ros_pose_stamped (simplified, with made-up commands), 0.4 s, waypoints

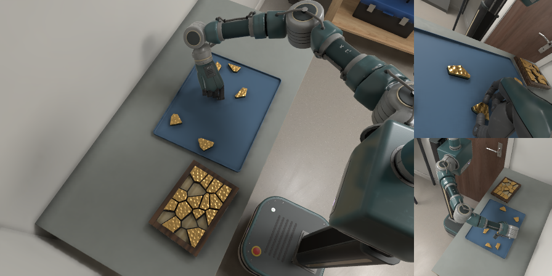R 538 -230 867, 0 0 -100, -79 61 0, 11, tips 18 29 107, 18 64 108, 6 44 64, -10 41 57, -21 41 52. Base. Camera 299 309 1759, 19 -38 -91, -89 -45 0
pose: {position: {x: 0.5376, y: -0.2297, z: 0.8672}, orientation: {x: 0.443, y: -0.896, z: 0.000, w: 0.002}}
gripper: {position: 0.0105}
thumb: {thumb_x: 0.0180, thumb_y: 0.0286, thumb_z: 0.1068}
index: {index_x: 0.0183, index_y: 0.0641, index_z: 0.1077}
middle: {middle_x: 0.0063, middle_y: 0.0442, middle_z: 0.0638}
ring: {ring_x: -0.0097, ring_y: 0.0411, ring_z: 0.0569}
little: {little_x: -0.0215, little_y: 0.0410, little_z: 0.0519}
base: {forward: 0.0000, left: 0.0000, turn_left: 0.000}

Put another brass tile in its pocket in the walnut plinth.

pose: {position: {x: 0.5352, y: -0.2248, z: 0.8857}, orientation: {x: 0.435, y: -0.900, z: -0.001, w: 0.002}}
gripper: {position: 0.0000}
thumb: {thumb_x: 0.0184, thumb_y: 0.0366, thumb_z: 0.1032}
index: {index_x: 0.0195, index_y: 0.0555, index_z: 0.1037}
middle: {middle_x: 0.0063, middle_y: 0.0449, middle_z: 0.0626}
ring: {ring_x: -0.0102, ring_y: 0.0435, ring_z: 0.0556}
little: {little_x: -0.0210, little_y: 0.0408, little_z: 0.0521}
base: {forward: 0.0000, left: 0.0001, turn_left: 0.000}
